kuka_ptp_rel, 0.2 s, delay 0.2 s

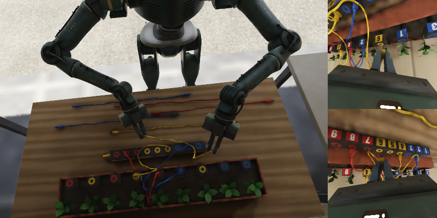R joints 55 53 -81 113 25 -50 46, 520 -165 935, 68 25 -69, -46 87 -14, 11. L joints 70 36 -76 93 47 -54 28, 623 97 1022, 65 -29 -70, 52 84 14, 11. Torso joints 470. Base. Camera 754 -61 1729, -40 0 -92, 9 100 -4

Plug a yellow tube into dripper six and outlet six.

R: PTP_REL {A1 -4.09, A2 -2.19, A3 2.44, A4 -3.17, A5 -9.67, A6 2.87, A7 9.65}
R: GRIP(0.0)
L: PTP_REL {A1 -3.96, A2 -2.83, A3 2.77, A4 -2.72, A5 -9.47, A6 3.57, A7 8.33}
L: GRIP(0.0)
